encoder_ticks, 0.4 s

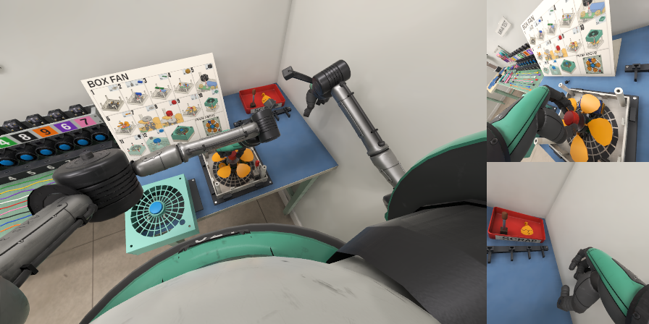R joints 10 33 -6 106 8 -83 47, 491 -364 965, 1 0 -100, 81 -59 0, 20, tips 17 22 106, 17 72 108, 6 43 75, -10 40 66, -21 39 60. L joints 56 -4 -88 73 27 -108 128, 415 -71 909, 0 -1 -100, -61 -79 1, 25, tips 15 -25 124, 24 -64 125, 7 -66 125, -10 -43 56, -22 -42 51. Torso joints 392. Base. Head -15 59. Camera 72 -18 1435, 49 -13 -86, -26 -97 0
2162,2421,1978,3249,2137,1100,2584,20,17,22,106,17,72,108,6,43,75,-10,40,66,-21,39,60,2683,1999,1049,2883,2352,814,3504,25,15,-25,124,24,-64,125,7,-66,125,-10,-43,56,-22,-42,51,392,0,0,2048,1878,2716

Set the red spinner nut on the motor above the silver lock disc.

2162,2421,1978,3249,2137,1101,2584,20,16,22,106,16,72,107,6,43,74,-10,40,65,-22,39,59,2676,1996,1044,2871,2347,825,3505,10,16,-36,122,23,-58,124,6,-61,123,-10,-42,56,-22,-42,50,392,0,0,2048,1878,2716
